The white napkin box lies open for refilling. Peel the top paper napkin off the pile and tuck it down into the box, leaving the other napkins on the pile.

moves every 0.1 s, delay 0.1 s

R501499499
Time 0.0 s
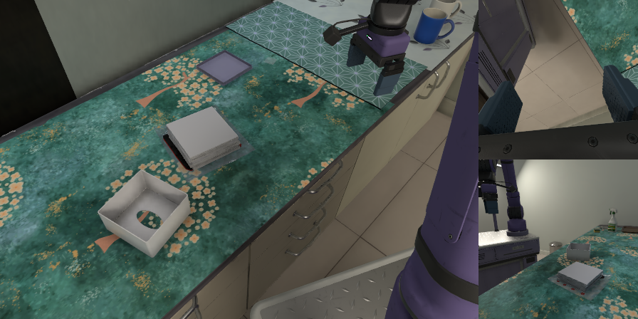C550 R567616403500600500469500595094e553514314

R498500500500501500500
R493502502500502500500
R485507505500504500500
R476511508500507500500
R466514511500511500500
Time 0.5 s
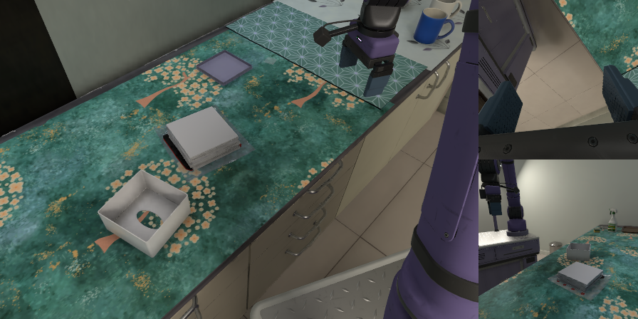C550 R560619406500600500475500597094e550515317

R459517513500515500500
R458519513500517500500
R460518513501518500500
R463516512501518500500
R464516511500518500500
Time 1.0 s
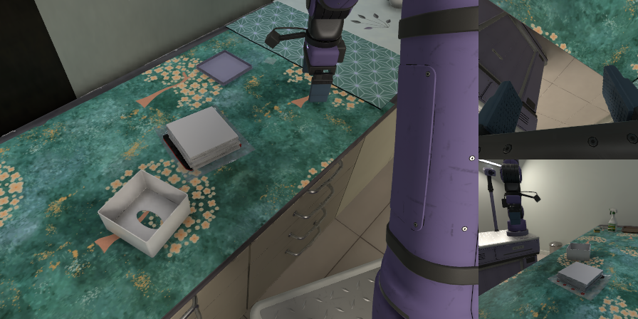C550 R537629413500600500507500600094e539521327

R465516511500518501500
R467515511500518501500
R467515510500518500500
R467515510501518500500
R468515511501518500500
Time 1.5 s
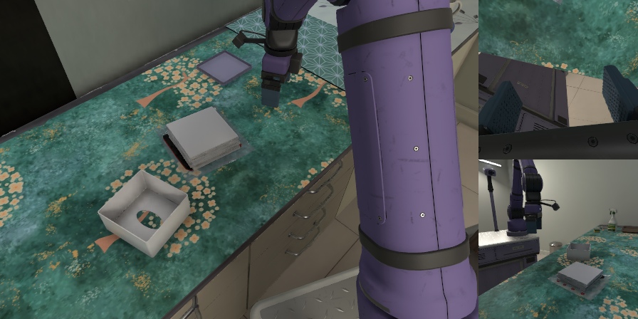C550 R518638420500600500541500591094e527529335

R468516511500517500500
R466518512500518500500
R465518511500518500500
R463519512500518500500
R462521513501517500500
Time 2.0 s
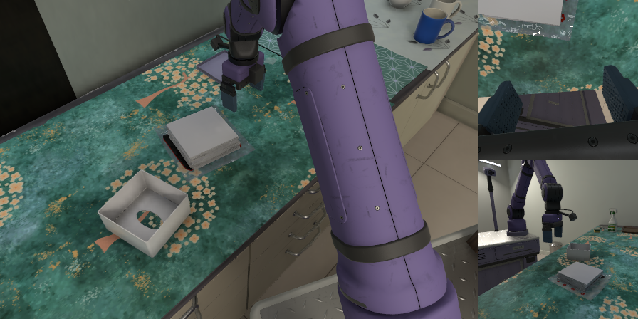C550 R498649427500600500570500572094e512540342

R460525513501517500500
R460528513500515501500
R463533512500511501500
R472538509501506500500
R480538506501503500500
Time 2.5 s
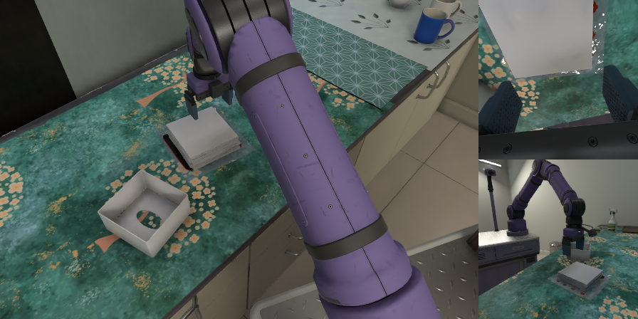C550 R477666433500600500585500553094e497558350

R489532504
R494524502
R497517501
R500508500
hold
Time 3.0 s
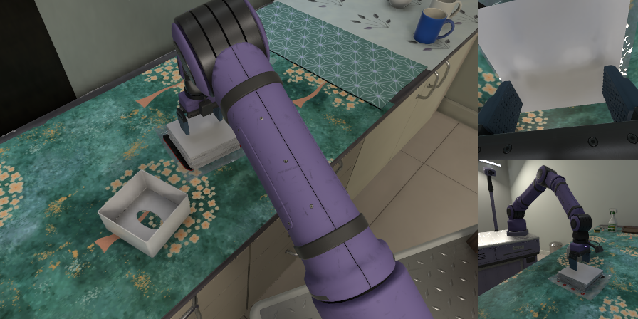C550 R473679435500600500585500552094e494567354

R501499499
R501499499
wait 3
R502497499
hold
hold
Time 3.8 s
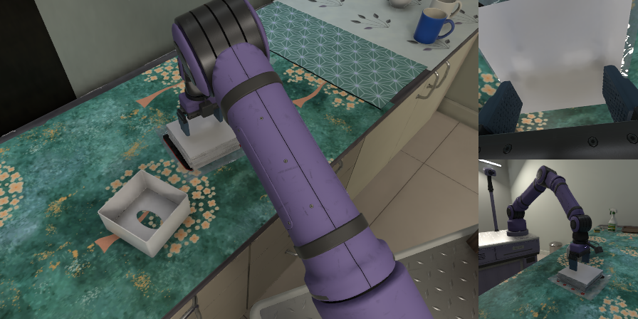C550 R473679435500600500585500552094e494567353

hold
R501500499
R501502499
R500504500
R500504500
R500504499
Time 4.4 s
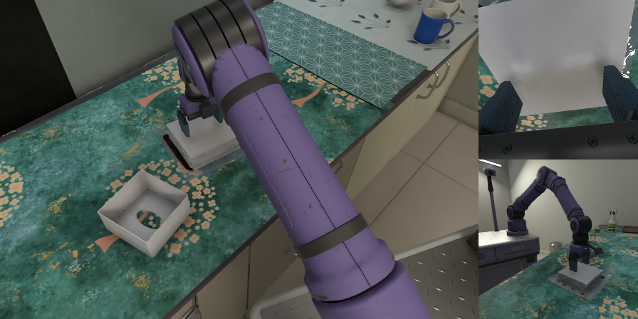C550 R473681435500600500585500552094e494568354

R501504499
R501504500499499501500
R501504500
R501504499500500500500
R501504499
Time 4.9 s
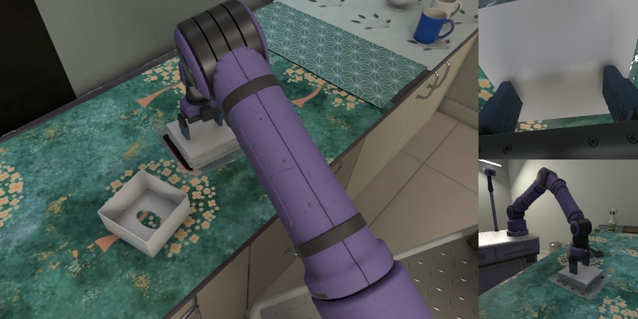C550 R473684435500600499585501553094e494570355

R502504500
R502504500
R501504499
R501504499
R501498499
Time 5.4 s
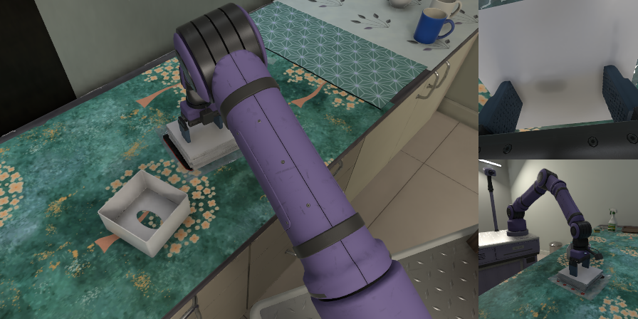C550 R473686435500600500585500553094e494572356

hold
hold
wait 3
R501500499
R501500499500500500490
R501500499500500500490
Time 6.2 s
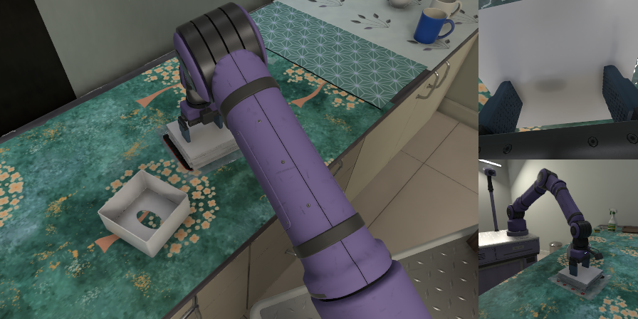C550 R473686435500600500585500553092e494571356

R501500499500500500490
R501500500500499500490
R501500500500499500490
R501499499500499500490
R501499499500499500490
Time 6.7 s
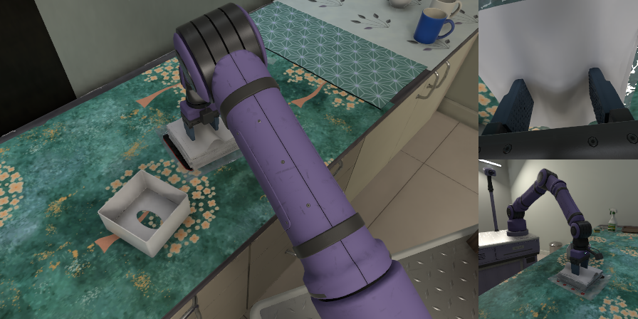C550 R473686435500600500584500554064e494571356

R501499499500499500490
R501499499500500500490
R501498499500500501490
R501496500500499501490
R502495500500499500490
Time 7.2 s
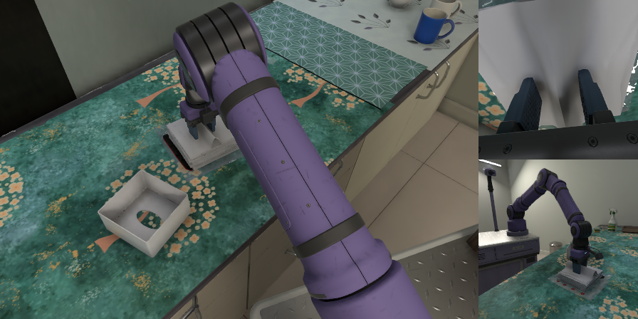C550 R473685435500600500584501555035e494571356

R501495499500500500490
R501495499500500500490
R501496500500500500490
R501498500500500500490
R501499500500500500493
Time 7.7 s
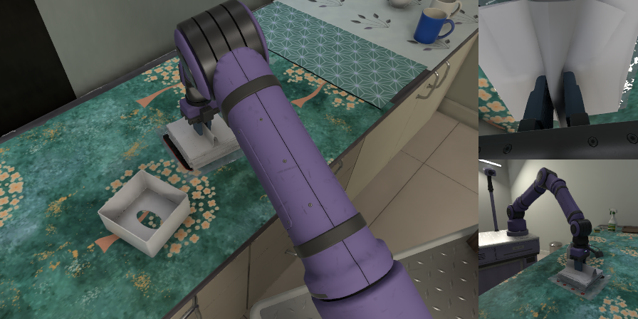C550 R473684435500600499583500555015e494570355

R501498499500500500493
R501498499500500500495
hold
hold
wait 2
R501494500
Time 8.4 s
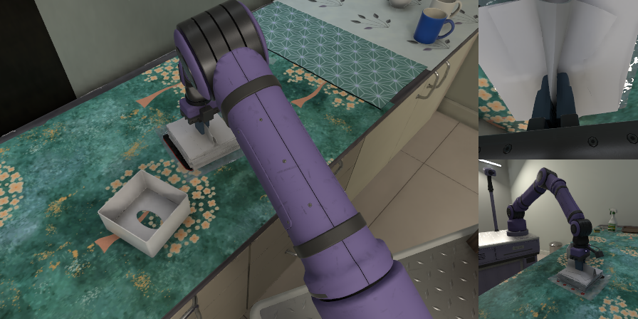C550 R473684435500600499583500555003e494570355

R501489499
R501484499
R501479498
R500470495
R498465491500499500500
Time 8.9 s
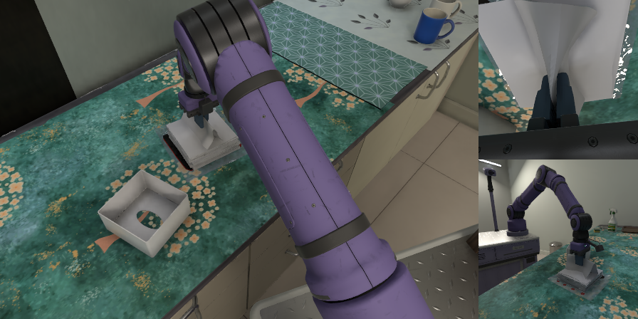C550 R473674434500600499583500555003e495564352

R493462483501497500500
R489466472500494500500
R486475463500492500500
R483485457500491500500
R482492454500491500500
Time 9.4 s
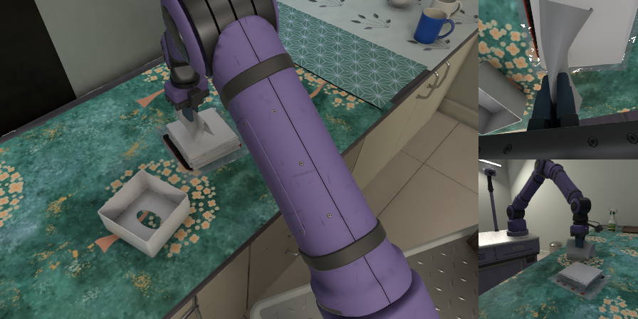C550 R466659418500600500576500564003e494547338

R482495454500490500500
R481497453500489500500
R482498454500489500500
R481499453500490500500
R482499453500491500500
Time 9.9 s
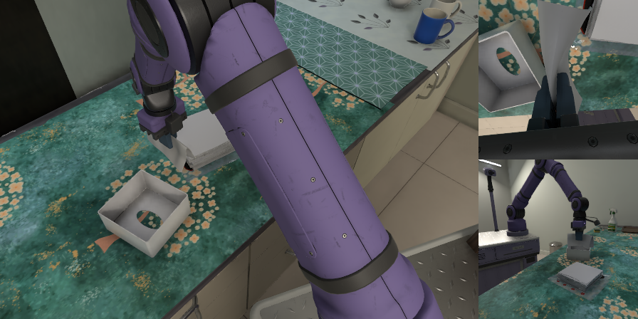C550 R455658392500600501563500578003e491537324

R482500454499491500500
R482501455499492500500
R485503461500495500500
R488503469500497501500
R492502478
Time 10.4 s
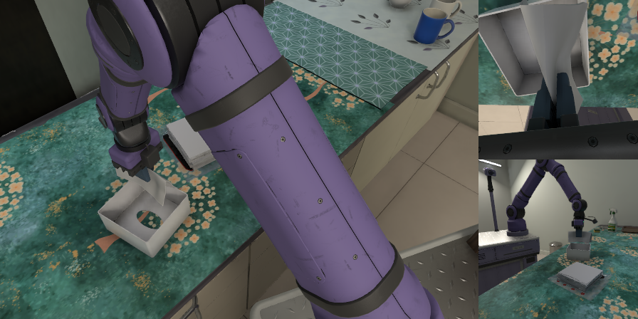C550 R445660370500600500553500585003e487533314

R497501488
R499500494
hold
hold
R502499499
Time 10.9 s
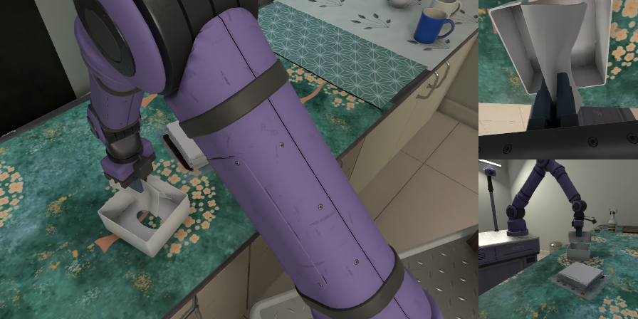C550 R444661367499600500553500585003e487532312

hold
R502503499
R501508500
R501516500500499499500
R501522499
R502524499
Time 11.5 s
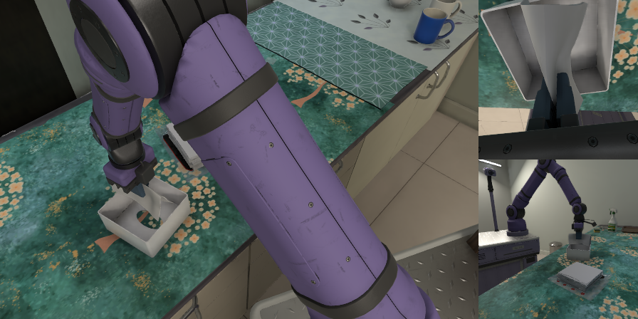C550 R444668367501600500553500585003e483536315

R502525499
R501526499
R501525500
R502523500
R502521499
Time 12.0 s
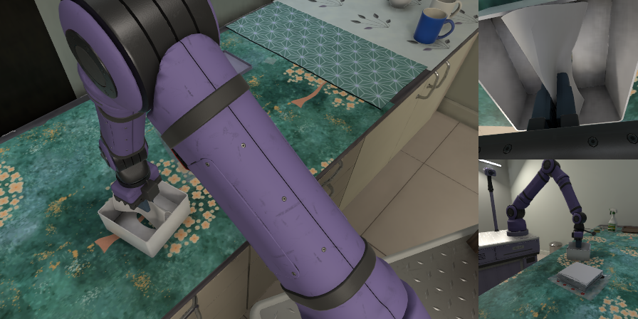C550 R444682367501600500553500585003e478545321

R501519499
R501516499
R501512500
R501509500500500500540
R501504500500500500540
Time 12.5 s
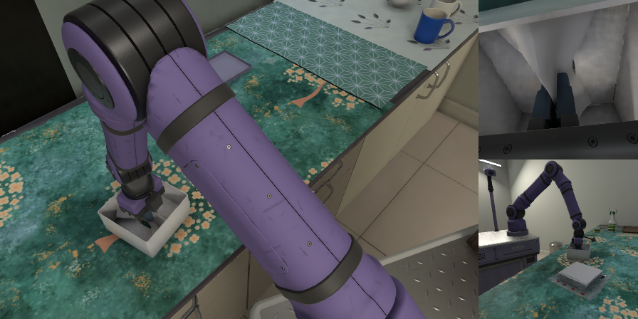C550 R444691367501600500553500585011e475551325

R501500499500499500538
hold
hold
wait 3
R501494500
R501488500
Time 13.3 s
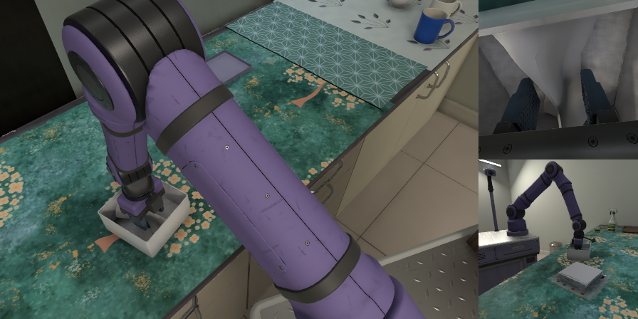C550 R444691367501600500552500585049e475551325

R501478499
R501469499
R502462499
R502458499500500500540
R502457498500500500540
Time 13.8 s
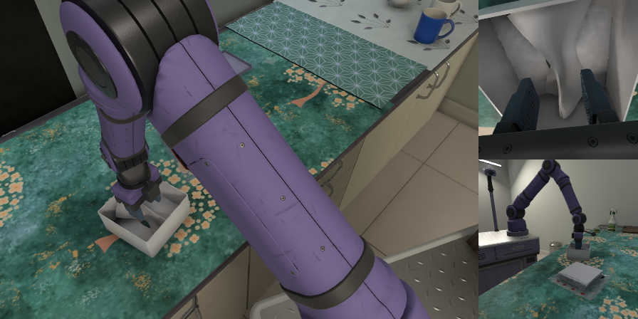C550 R444676367501600500552500585051e481540318

R505459496500500500532
R512463490
R518467483
R521473480
R520478481
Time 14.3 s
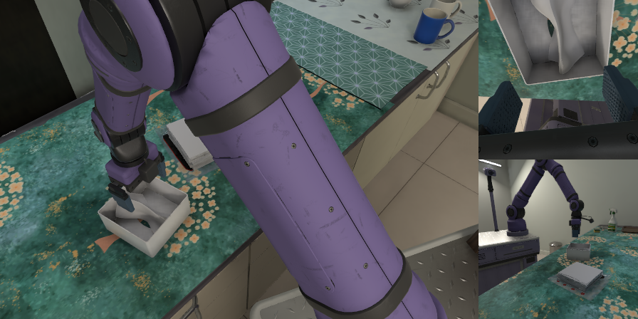C550 R450656361500600500552500585094e492526307

R515485486
R509491491
R505496495
hold
hold
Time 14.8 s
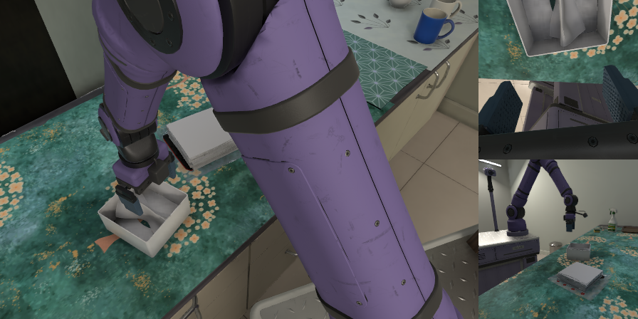C550 R455651356501600500552500585094e497522303

hold
hold
hold
hold
hold
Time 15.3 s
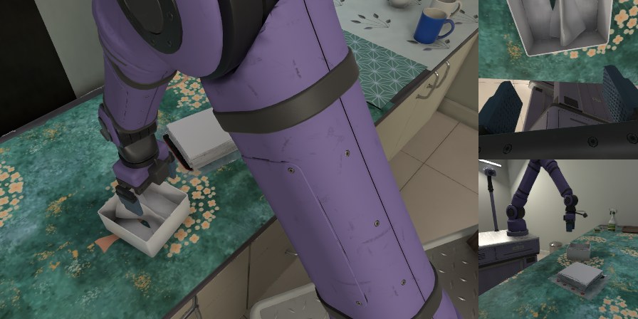C550 R455651356501600500552500585094e497522303

hold
hold
hold
hold
hold
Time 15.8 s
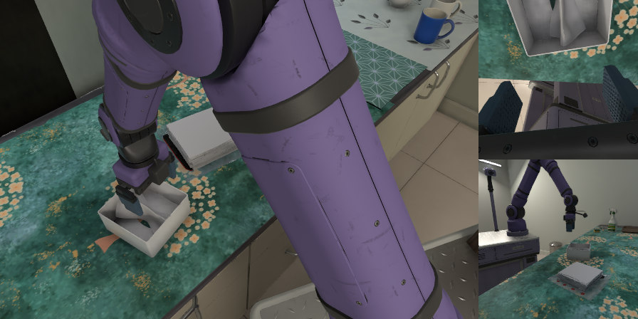C550 R455651356501600500552500585094e497522303

done
